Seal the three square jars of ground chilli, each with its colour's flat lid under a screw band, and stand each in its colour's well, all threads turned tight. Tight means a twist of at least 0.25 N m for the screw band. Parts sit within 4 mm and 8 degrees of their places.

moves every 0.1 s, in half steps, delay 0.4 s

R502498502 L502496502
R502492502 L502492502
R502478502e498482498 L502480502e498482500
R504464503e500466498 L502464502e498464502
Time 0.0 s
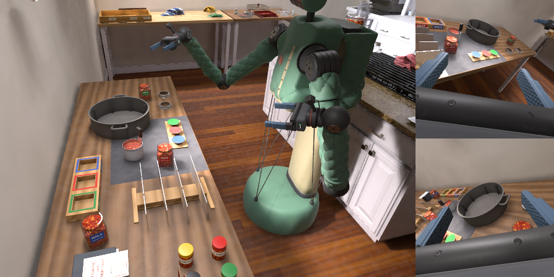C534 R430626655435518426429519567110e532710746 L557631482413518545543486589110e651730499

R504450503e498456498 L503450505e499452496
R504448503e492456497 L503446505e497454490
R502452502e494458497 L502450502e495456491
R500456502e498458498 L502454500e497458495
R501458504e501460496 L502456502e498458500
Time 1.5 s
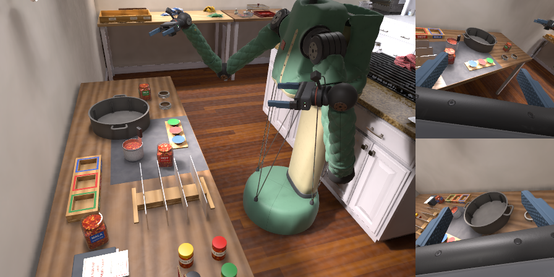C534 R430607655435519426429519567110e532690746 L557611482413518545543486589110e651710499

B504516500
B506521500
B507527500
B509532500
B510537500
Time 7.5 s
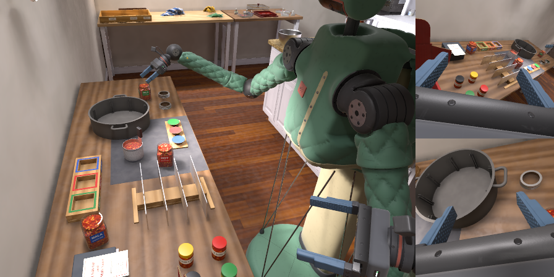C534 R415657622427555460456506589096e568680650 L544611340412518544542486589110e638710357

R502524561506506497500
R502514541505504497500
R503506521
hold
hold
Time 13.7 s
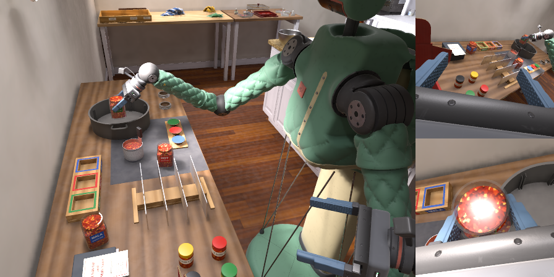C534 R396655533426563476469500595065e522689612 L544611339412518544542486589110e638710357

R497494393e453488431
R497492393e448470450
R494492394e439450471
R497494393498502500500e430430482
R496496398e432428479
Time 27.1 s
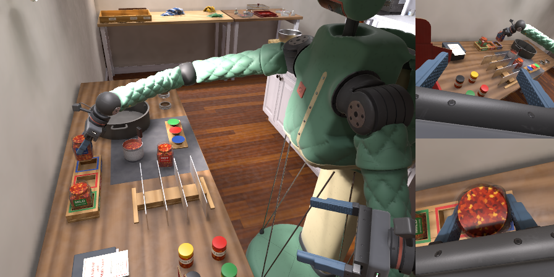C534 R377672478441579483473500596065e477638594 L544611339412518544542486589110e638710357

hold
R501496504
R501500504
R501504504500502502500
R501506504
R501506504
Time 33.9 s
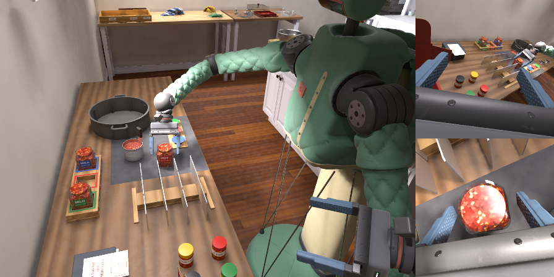C534 R457687491504578438400500494096e509642639 L544611339412518544542486589110e638710357

R502498502500500500460e492492497
R502496502500500500460e492492497
R502496502500500500463e497502495
hold
hold
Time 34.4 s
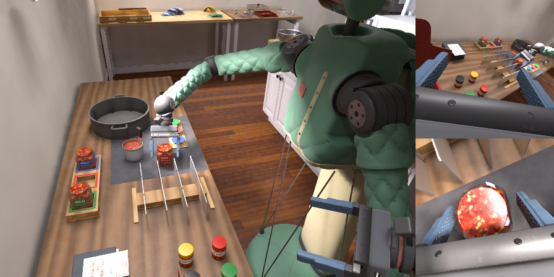C534 R457689490504578438400500494096e509643638 L544611339412518544542486589110e638710357

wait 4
R502482500
R502464500
R502434502
R502412502
R498394502
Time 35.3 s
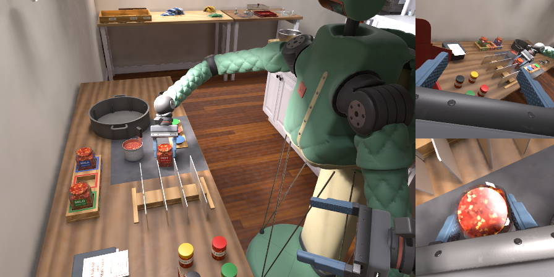C534 R457689490504579438400500494065e508642638 L544611339412518544542486589110e638710357

R494394497500504500500
R479402489500512500500e472464486
R463412479500520500500
R446440470500528500500
R436468465500534502500
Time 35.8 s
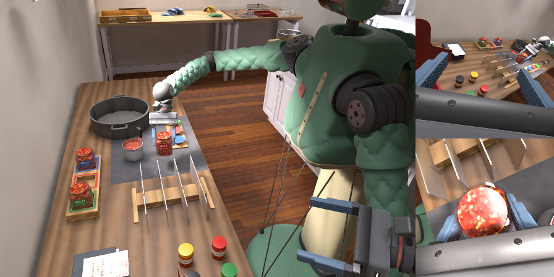C534 R457671490504579438400500494065e506636639 L544611339412518544542486589110e638710357

R434494465500538502500
R434506467498538502500
R432514466498538500500
R434518469500536500500
R434520467500536502500
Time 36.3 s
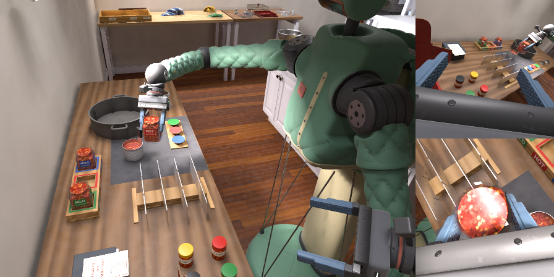C534 R445653484491579439401500515065e497629632 L544611339412518544542486589110e638710357

R434518469500538502500e468516441
R434520469500538500500e466514437
R434520469500538500500e467518431
R434520469500538502500e469520429
R436518469500536502500
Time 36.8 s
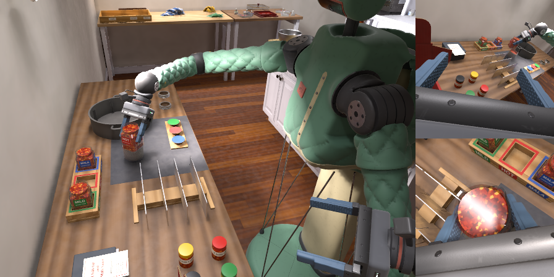C534 R426657474471579446412500548065e489633619 L544611339412518544542486589110e638710357

R438518469500536502500
R436520469500538500500
R436524469500538500500
R435526471500538502500
R441530474500536502500
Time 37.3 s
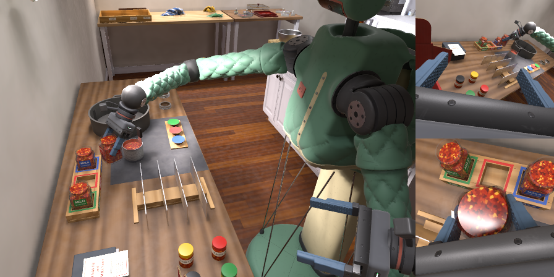C534 R407663464454579459434500576065e481637602 L544611339412518544542486589110e638710357

R449534477500530500500
R468534485500520500500
R487530494500510502500
R498516500500504502500
hold
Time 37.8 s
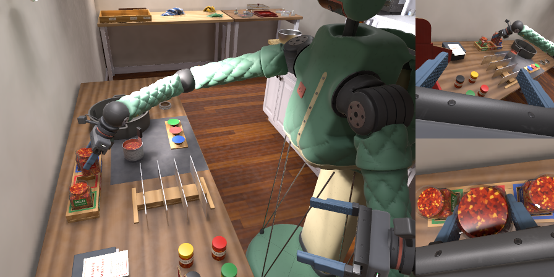C534 R389671456442579478465500594065e475642581 L544611339412518544542486589110e638710357

hold
R502496502
hold
R501500504
R501504506
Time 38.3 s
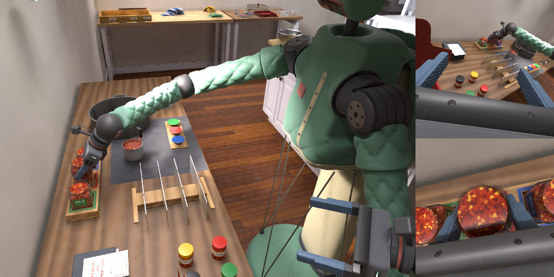C534 R384678453440578484474500597065e474645575 L544611339412518544542486589110e638710357

R501506506
R501506504
R504506503
R504506501
R504506501
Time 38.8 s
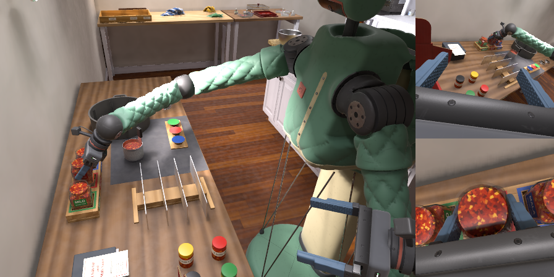C534 R383679454440578484474500597065e474645575 L544611339412518544542486589110e638710357

R502506502
R501506504
R502506502e497498490
R504506503
R504504503
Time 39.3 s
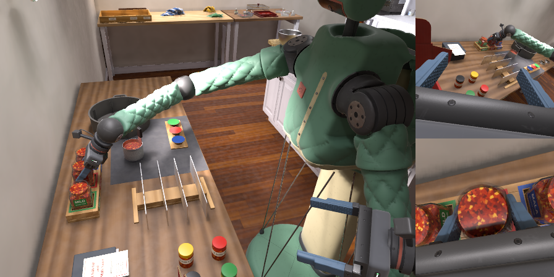C534 R383682453440578484474500597065e475647575 L544611339412518544542486589110e638710357

R504506503
R502506502502500500521
hold
R501502504500500500500
hold
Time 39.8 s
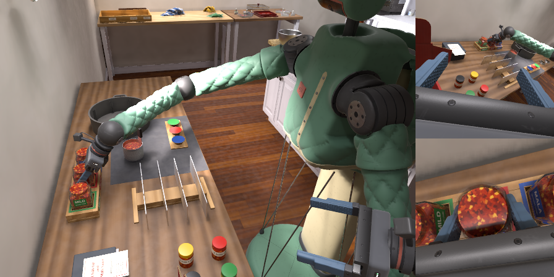C534 R383685453440578484474500597065e475647575 L544611339412518544542486589110e638710357

hold
hold
R502480502
R502460502
R502434502
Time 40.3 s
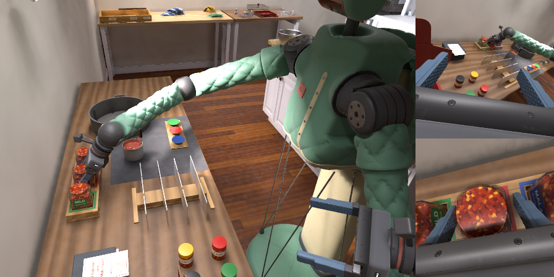C534 R383686454440579484474500597086e475648575 L544611339412518544542486589110e638710357

R505414505500502500500
R516402518500504500500
R528400534500508498490
R543418552499512496500
R555436570499518496500
R566464580501520496500
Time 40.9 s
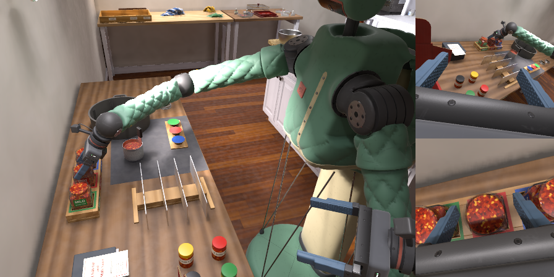C534 R384674454440578485475500597086e473642575 L544611339412518544542486589110e638710357

R569480584501520496500
R571492588501522496500e523502564
R573496589500522498500
R574496591500524498500
R572496591500524498500
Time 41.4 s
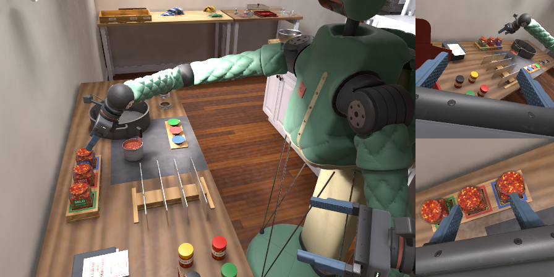C534 R396655469440580492487500599076e475636588 L544611339412518544542486589110e638710357

R574496591502524498500
R574496591502522498500e534492563
R573494589500522498500e531464569
R573494589500524498500e533464569
R572494591502524500500e537460570
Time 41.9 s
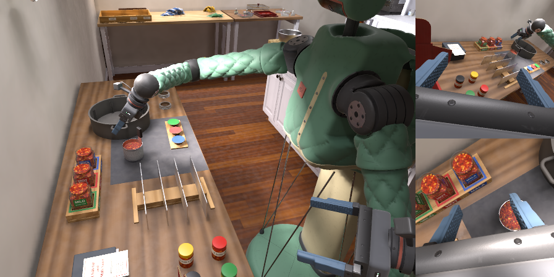C534 R415653493441581504508501600076e483637608 L544611339412518544542486589110e638710357

R574496591502522500500e541456570
R574494591500522500500e547468567
R571498588500524500500e548468563
R568504590502524500500e550458563
R563514585502522502500e554474560
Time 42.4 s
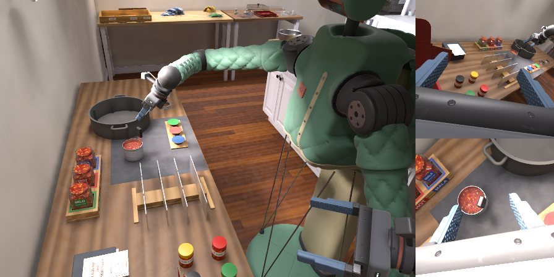C534 R435652516443581517529500596076e494629628 L544611339412518544542486589110e638710357

R548534573502520502500
R533556557502516500500
R523572539500510500500
R521580525500506500500
R522582515
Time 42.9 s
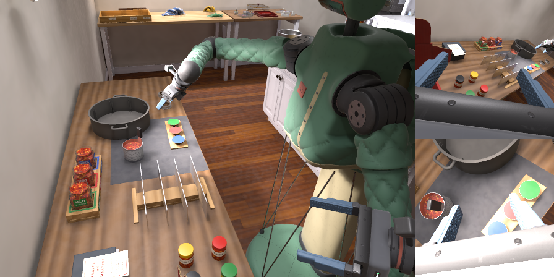C534 R454652540447579529548500588076e508619647 L544611339412518544542486589110e638710357

R523578507e512524502
R520562503
R514542502
R506520501
hold
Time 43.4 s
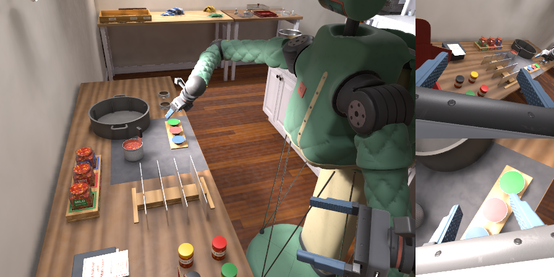C534 R460672550449579534556500583076e518625653 L544611339412518544542486589110e638710357

hold
hold
R499510504500500502500
R495526507
R492534511
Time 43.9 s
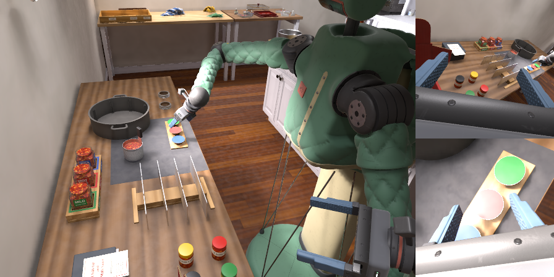C534 R463682550449579534556500583076e520628653 L544611339412518544542486589110e638710357

R493532509
R495530507
R495524505
R497514504
hold
hold
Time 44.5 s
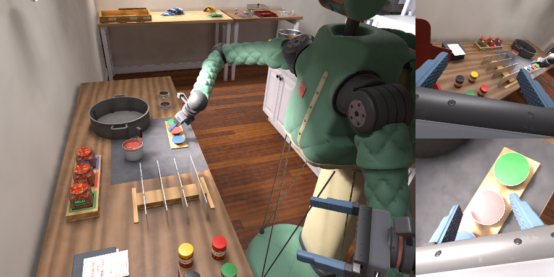C534 R461690552449579534556500583076e521631654 L544611339412518544542486589110e638710357

R502496500500502500481
hold
hold
hold
hold
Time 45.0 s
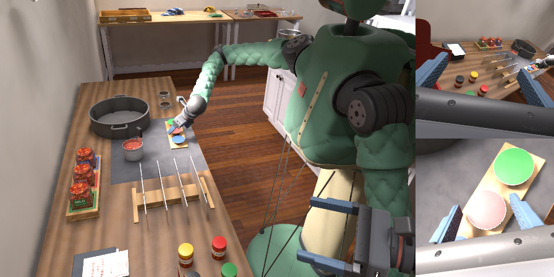C534 R461693553449579534556500583076e522632654 L544611339412518544542486589110e638710357

R502498502500500500495
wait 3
R500482500
R496460499e490482499
R492434497
R489416492500498500500
R480402483500494500500
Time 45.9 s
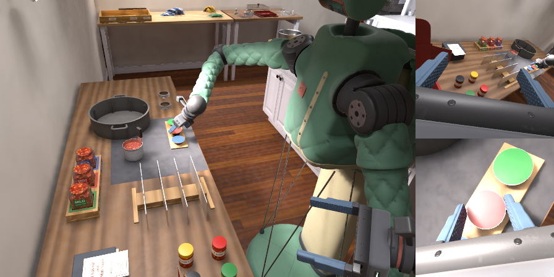C534 R460693553449579535557500582061e521632654 L544611339412518544542486589110e638710357

R472400468500490500500
R469414449500484500500e452480467
R463432432500478502500e444482456
R456452421500474502500
R449466414500472500500
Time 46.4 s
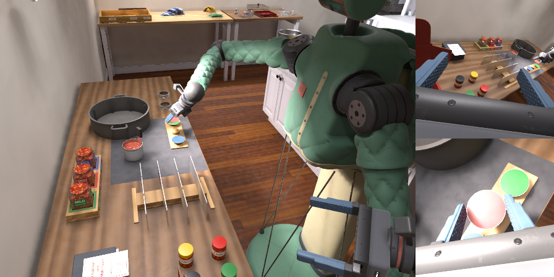C534 R457674551448579534555500584061e518625653 L544611339412518544542486589110e638710357

R444476409500472500500
R442480409500472502500
R440482409500470502500
R438482409498470500500e448500434
R438482409498470500500e450494435
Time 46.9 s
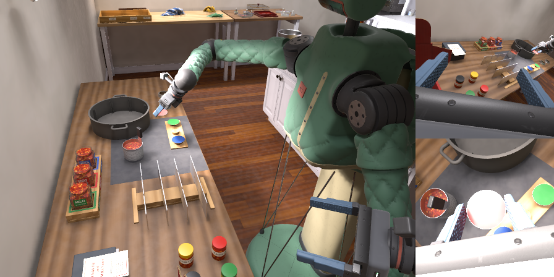C534 R445658532443579522536500593061e504622642 L544611339412518544542486589110e638710357

R442482409498470502500e456494439
R440482409498470502500
R440482411500472502500
R440482411500472502500
R440482411498470500500
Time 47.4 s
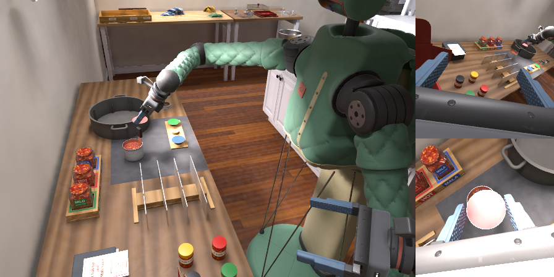C534 R428654506439579506510499600061e489622625 L544611339412518544542486589110e638710357

R440488409498470500500e465496431
R441498413500472502500e467498429
R448520422500474502500e475510434
R458542436498478502500e484524443
R472564458498486502500e492532458
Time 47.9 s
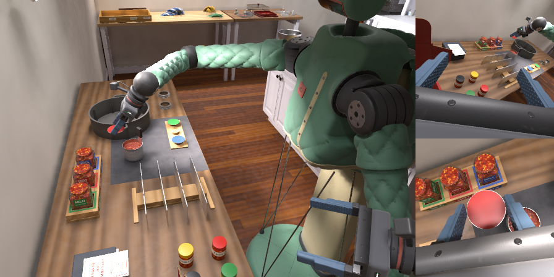C534 R411649480440579489482500598061e478621607 L544611339412518544542486589110e638710357

R485574480498492500500e500540474
R495562495
R500542500
R504520503
hold
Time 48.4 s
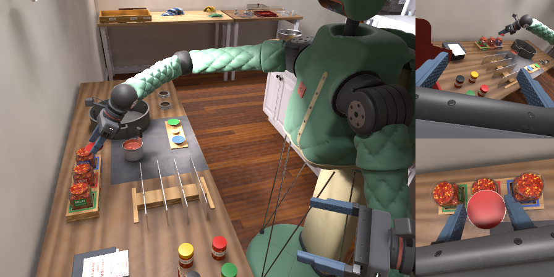C534 R397657460443579476461500592061e472623592 L544611339412518544542486589110e638710357

hold
hold
hold
hold
hold
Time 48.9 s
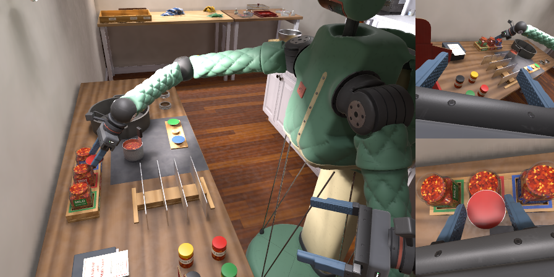C534 R397668459444579475460500591061e473629590 L544611339412518544542486589110e638710357

R501496504
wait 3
R490498497
R477498491
R464500485502500502500
R456500482
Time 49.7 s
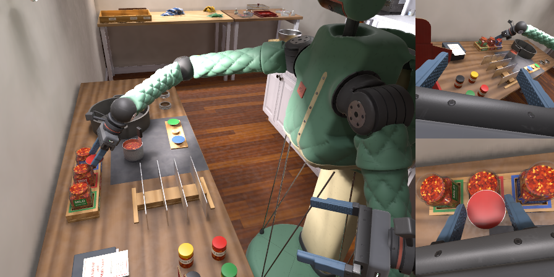C534 R396668459444579475460500591061e473629591 L544611339412518544542486589110e638710357

R464504483
R479506491
R490510497
R498510502500500500512
R499506504
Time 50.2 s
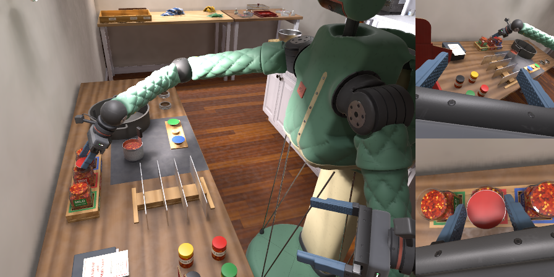C534 R388669455443579475459499591061e471628584 L544611339412518544542486589110e638710357

R502500502
hold
hold
hold
R503482505
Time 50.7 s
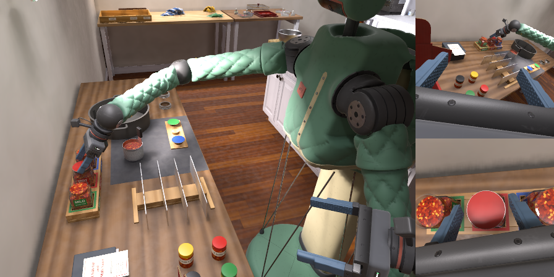C534 R385671454443579476460499591073e471630582 L544611339412518544542486589110e638710357

R509466511e497484504
R528456530e502480527
R552454548498500500503e511484550
R566462564
R575470573
R580482576
